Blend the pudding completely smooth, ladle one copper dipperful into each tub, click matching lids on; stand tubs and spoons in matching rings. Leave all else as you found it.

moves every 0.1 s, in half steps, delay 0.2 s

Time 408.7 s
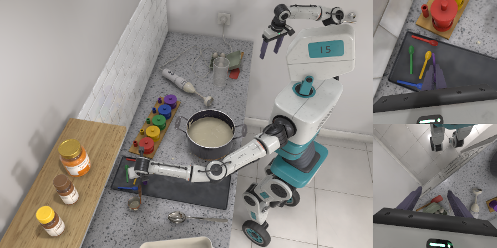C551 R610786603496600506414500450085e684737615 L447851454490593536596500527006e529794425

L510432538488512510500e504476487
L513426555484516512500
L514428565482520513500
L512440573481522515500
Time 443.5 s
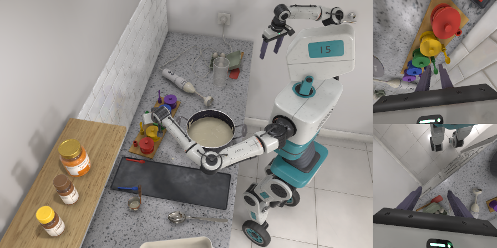C551 R610786603496600506414500450085e684737615 L453825519471580552406486470025e524789433

L506508438468520509500
L504510438470520507500
L502510438470520507500
L500512437468520509500
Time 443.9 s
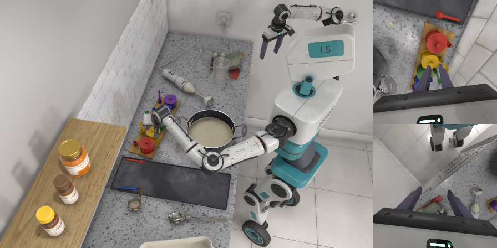C551 R610786603496600506414500450085e684737615 L454826506473589537404475489025e525787431

L498514439468520509500
L496516439468520507500
L494516436468520507500
L494516436470520509500
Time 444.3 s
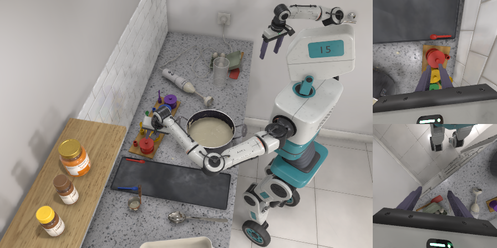C551 R610786603496600506414500450085e684737615 L454829492471594520406469511025e526786429

L494518438470520509500
L492518438468520507500
L490518440468520507500
L490518440468520509500
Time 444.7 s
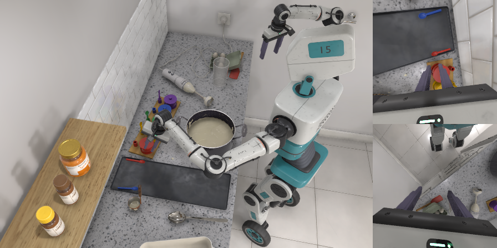C551 R610786603496600506414500450085e684737615 L452833478467594503411468533025e528786426

L490518440468518509500
L487518441468518507500
L485518441468520507500
L485518441468520507500
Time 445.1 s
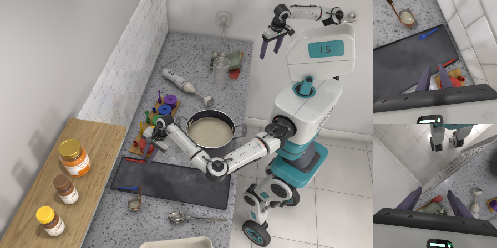C551 R610786603496600506414500450085e684737615 L450837465460591486419473553025e530787422

L485518441470520507500
L483518443470520507500
L483518444468520507500
L481516444468520507500
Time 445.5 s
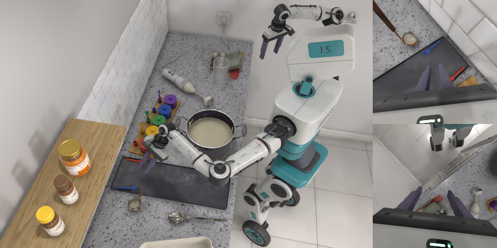C551 R610786603496600506414500450085e684737615 L446841452452583472430483570025e533787418

L482514446473518506500
L483512453475516506500
L487508467481512505500
L493506481489508502500
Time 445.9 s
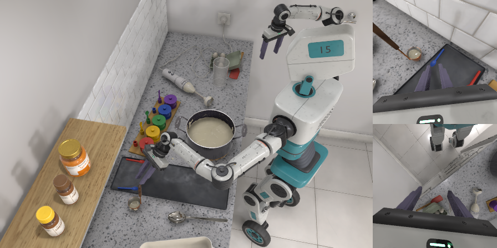C551 R610786603496600506414500450085e684737615 L442844440444574462442496581025e535787415

L497502491496504501500
hold
L500500500
hold
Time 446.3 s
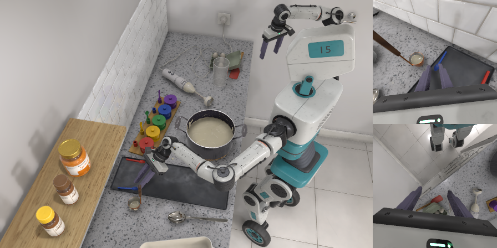C551 R610786603496600506414500450085e684737615 L441845438441571461445500583025e536787414

L498502500
L496516499
L494530499
L496530497
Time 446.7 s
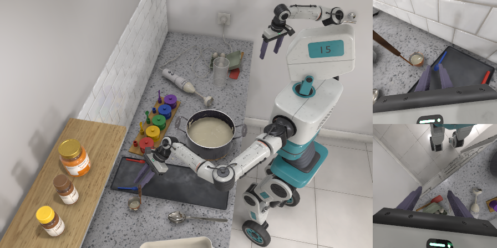C551 R610786603496600506414500450085e684737615 L441846438441571461445500583025e536788414

L498522500
L490510500
L483504505
L483500516
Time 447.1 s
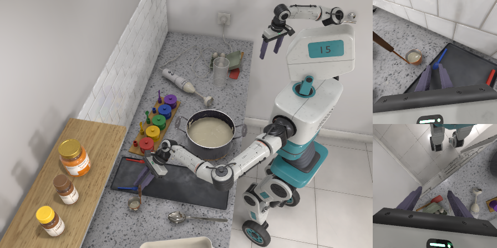C551 R610786603496600506414500450085e684737615 L440851437441571461444500583025e535789415

L488498522e483500519
L490498525
L488498526
L488502522
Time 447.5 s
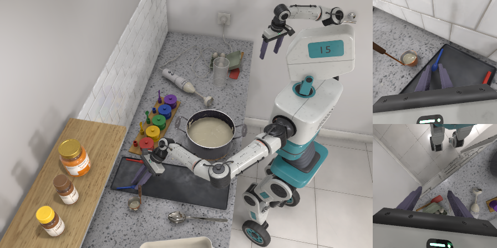C551 R610786603496600506414500450085e684737615 L437851442441571461445500583025e532789419

L487498518
L492478509
L500462500
L503470496
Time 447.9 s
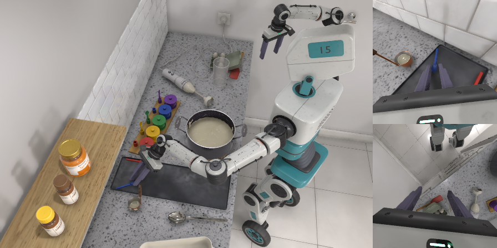C551 R610786603496600506414500450085e684737615 L434849445441571461444500583025e530790423

hold
hold
hold
hold
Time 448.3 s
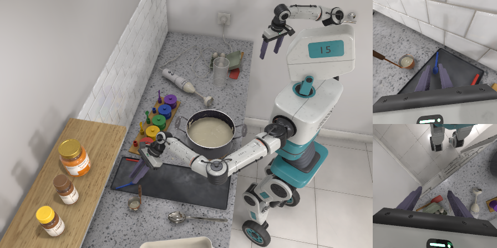C551 R610786603496600506414500450085e684737615 L435845445441571461444500583025e530789422

hold
L494500499500506500490
L487500496498512502500
L479500491497520504500
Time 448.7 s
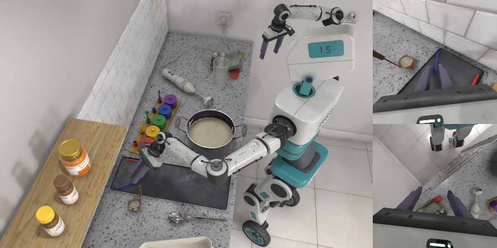C551 R610786603496600506414500450085e684737615 L434845445441571462446500584025e530789422

L472502487499526504500
L472504485500528502500
L476508488500524502500
L485516493500514502500
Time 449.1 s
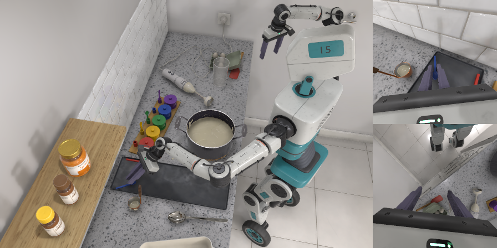C551 R610786603496600506414500450085e684737615 L429846443433569472461500592015e533788417

L492524497500506502500
L498522502
L498514502
L500508500
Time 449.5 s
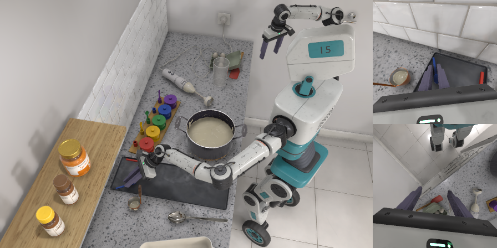C551 R610786603496600506414500450085e684737615 L426850442431568477468500595015e534789416

hold
hold
L500500500500500500485
hold
